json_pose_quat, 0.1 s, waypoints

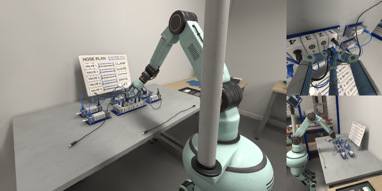R 542 66 962, 38 55 -74, 37 65 67, 5, tips 0 -19 147, 7 -1 143, -6 -1 142. Base. Camera -211 589 1321, 70 -62 -36, -66 -75 3
{"arm": {"position": [0.542, 0.066, 0.962], "rotation": [0.116, 0.247, 0.900, 0.339], "gripper": 0.005, "thumb": [0.000, -0.019, 0.147], "index": [0.007, -0.001, 0.143], "middle": [-0.006, -0.001, 0.142]}, "base": [0.000, 0.000, 0.000]}

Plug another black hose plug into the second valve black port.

{"arm": {"position": [0.541, 0.066, 0.962], "rotation": [0.116, 0.245, 0.902, 0.336], "gripper": 0.006, "thumb": [0.000, -0.018, 0.147], "index": [-0.007, -0.003, 0.135], "middle": [0.008, -0.003, 0.135]}, "base": [0.000, 0.001, 0.000]}
